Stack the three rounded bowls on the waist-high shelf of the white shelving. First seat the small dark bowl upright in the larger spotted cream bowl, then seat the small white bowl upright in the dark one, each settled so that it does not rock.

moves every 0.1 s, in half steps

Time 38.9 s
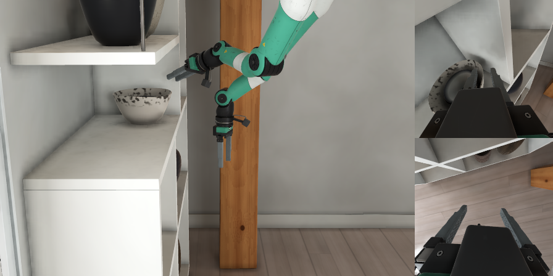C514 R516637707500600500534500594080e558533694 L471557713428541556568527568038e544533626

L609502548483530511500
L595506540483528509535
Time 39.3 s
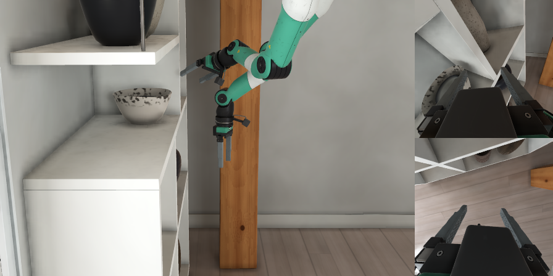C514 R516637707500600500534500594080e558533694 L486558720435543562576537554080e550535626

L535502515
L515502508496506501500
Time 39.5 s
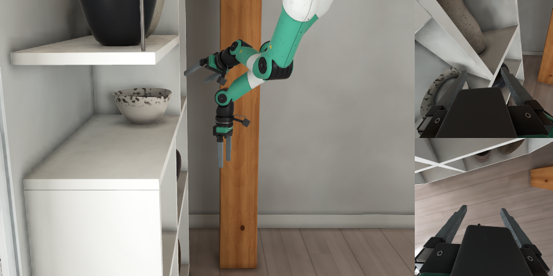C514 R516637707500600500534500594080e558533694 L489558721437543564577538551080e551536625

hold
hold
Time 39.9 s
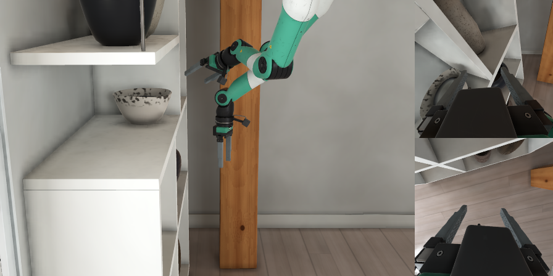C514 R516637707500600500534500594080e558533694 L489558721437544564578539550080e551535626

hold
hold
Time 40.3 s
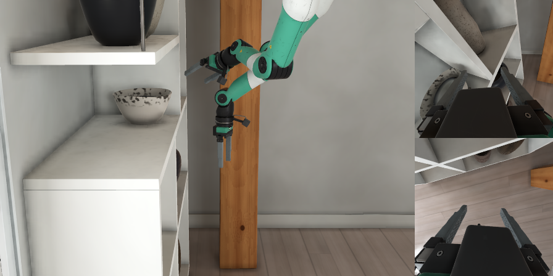C514 R516637707500600500534500594080e558533694 L489558721437544564578539550080e551535626

done
